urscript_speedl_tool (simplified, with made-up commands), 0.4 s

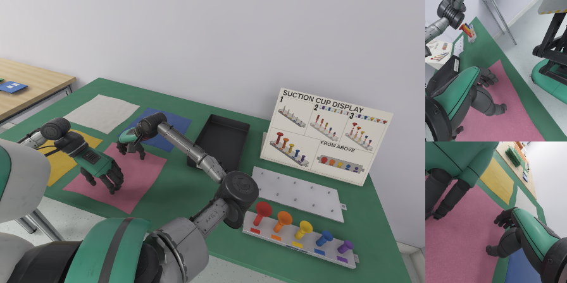R -239 593 550, 1 99 10, -95 -2 31, 59, tips 14 10 124, 21 84 125, 4 84 125, -12 85 121, -27 87 109. L -291 592 397, 1 100 0, -95 1 31, 60, tips 15 -9 124, 21 -84 126, 4 -85 125, -12 -85 122, -27 -87 110. Base. Camera 619, 8 67 74, 99 -11 0

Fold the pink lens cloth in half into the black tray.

right: speedl(in_tool([0.001, 0.001, 0.006, -0.02, 0.00, 0.00]), a=5)
right: rq_move(96)
right: set_thumb([0.000, 0.000, 0.000])
right: set_index([0.000, 0.000, 0.000])
right: set_middle([0.000, 0.000, 0.000])
right: set_ring([0.000, 0.000, 0.000])
right: set_little([0.000, 0.000, 0.000])
left: speedl(in_tool([0.001, 0.002, 0.007, 0.01, 0.00, 0.00]), a=5)
left: rq_move(97)
left: set_thumb([0.000, 0.000, 0.000])
left: set_index([0.000, 0.000, 0.000])
left: set_middle([0.000, 0.000, 0.000])
left: set_ring([0.000, 0.000, 0.000])
left: set_little([0.000, 0.000, 0.000])
set_base([0.000, 0.000, 0.000])
